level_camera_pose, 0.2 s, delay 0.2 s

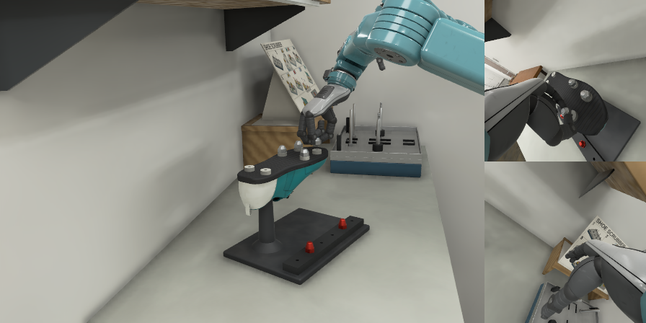R 335 117 1321, 0 100 0, -88 0 48, 96, tips 15 -12 123, 21 106 124, 4 106 125. L 159 261 1002, 0 100 0, 81 0 58, 6, tips 18 -32 106, 18 -61 108, 7 -45 66. Base. Camera 470, -1 28 96, 100 5 0
R584529580500600500412500548096t500500500i500500500m500500500 L540565500500600500581500558006t500500500i500500500m500500500 B500500500

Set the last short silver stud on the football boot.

L540569500500600500581500558000t500498499i501504498m500500499
